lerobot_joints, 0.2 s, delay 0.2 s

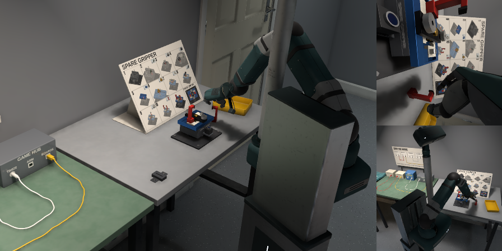R joints -85 49 98 -21 -55, 137 674 88, 53 40 -75, -58 81 2, 25, tips 15 19 125, 15 75 126, 6 43 74. Torso joints 697. Base. Camera -1063 -760 1017, 52 70 -49, 82 -57 6
{"j1.pos": -85.1, "j2.pos": 48.7, "j3.pos": 97.8, "j4.pos": -20.8, "j5.pos": -54.7, "grip.pos": 26, "thumb_x.pos": 15.0, "thumb_y.pos": 19.0, "thumb_z.pos": 124.6, "index_x.pos": 14.9, "index_y.pos": 74.7, "index_z.pos": 125.9, "middle_x.pos": 6.3, "middle_y.pos": 43.3, "middle_z.pos": 74.0, "t1.pos": 696.9, "forward.pos": 0.0, "left.pos": 0.0, "turn_left.pos": 0.0}

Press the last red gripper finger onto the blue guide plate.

{"j1.pos": -84.0, "j2.pos": 48.4, "j3.pos": 97.6, "j4.pos": -20.5, "j5.pos": -39.7, "grip.pos": 25, "thumb_x.pos": 15.0, "thumb_y.pos": 20.0, "thumb_z.pos": 124.6, "index_x.pos": 14.9, "index_y.pos": 73.7, "index_z.pos": 125.9, "middle_x.pos": 6.3, "middle_y.pos": 43.5, "middle_z.pos": 74.2, "t1.pos": 696.9, "forward.pos": 0.0, "left.pos": 0.0, "turn_left.pos": 0.0}
